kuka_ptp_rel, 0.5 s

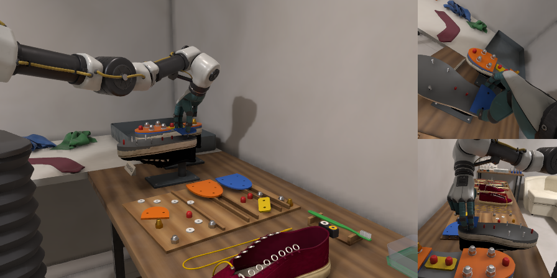R joints 73 -3 33 33 -94 -59, 655 -100 180, -13 0 -99, 35 94 -5, 58, tips 15 11 124, 24 85 125, 6 84 125, -10 42 57, -22 41 52. Torso joints 339. Base. Camera -146 -931 418, 72 65 -24, 66 -75 -1

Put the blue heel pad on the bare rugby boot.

PTP_REL {A1 -0.10, A2 0.07, A3 -0.60, A4 0.07, A5 0.47, A6 -0.35}
GRIP(43.5)
